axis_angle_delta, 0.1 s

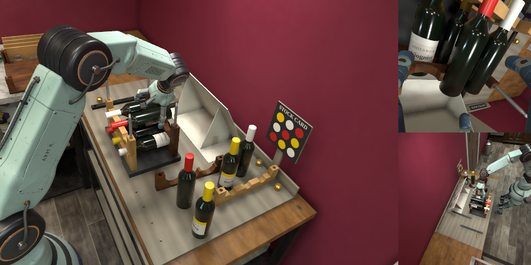R 477 357 236, -2 51 -86, 10 86 50, 130, tips 0 -82 146, 59 34 146, -59 34 147. Base. Camera 127 -448 868, 44 62 -65, 86 -49 11

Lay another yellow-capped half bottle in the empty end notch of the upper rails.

position: 1.2 -5.1 1.9; rotation: 0.20 0.64 -0.74 9.8; gripper: 12.3; thumb: 0.0 1.0 0.0; index: 0.0 0.0 0.0; middle: 0.0 0.0 0.0
base: 0.0 0.0 0.0
